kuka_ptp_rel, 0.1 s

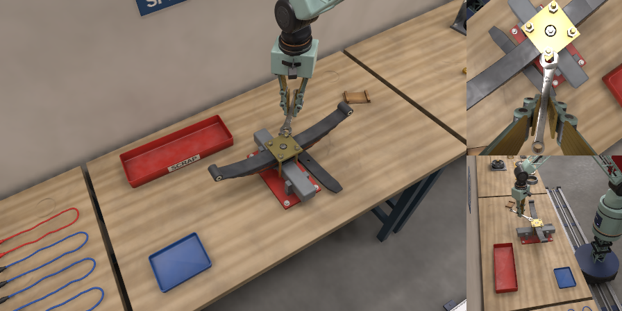R joints -4 41 92 0 47 -129, 859 52 169, -1 0 -100, 73 68 -1, 16. Torso joints 158. Base. Camera 224 538 960, 57 -23 -79, -48 -87 -9

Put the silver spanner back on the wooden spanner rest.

PTP_REL {A1 0.23, A2 -0.02, A3 -1.03, A4 -0.01, A5 1.32, A6 0.42}
GRIP(0.3)
